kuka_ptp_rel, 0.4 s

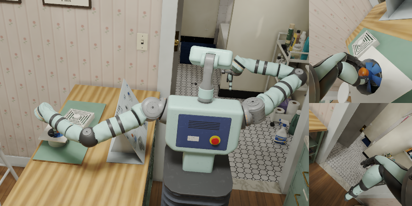R joints 101 77 -73 129 -133 95 -131, 445 -175 272, 0 0 -100, 100 0 0, 81, tips 13 -10 103, 18 89 104, 3 90 105. L joints -39 59 59 71 126 -89 -32, 136 736 89, 0 0 -100, -100 0 0, 21, tips 13 -23 104, 20 -56 105, 6 -56 105. Torso joints 272. Base. Camera -1337 172 1207, 85 3 -52, 7 -100 5

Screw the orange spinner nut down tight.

R: PTP_REL {A1 0.00, A2 0.05, A3 0.02, A4 0.05, A5 0.02, A6 -0.01, A7 0.00}
L: PTP_REL {A1 -6.44, A2 -3.10, A3 0.00, A4 11.80, A5 -13.96, A6 15.15, A7 21.09}
L: GRIP(27.0)
L: SET_thumb({thumb_x -0.3, thumb_y 6.2, thumb_z 0.4})
L: SET_index({index_x 0.3, index_y -5.4, index_z 0.2})
L: SET_middle({middle_x 0.0, middle_y -4.7, middle_z 0.5})
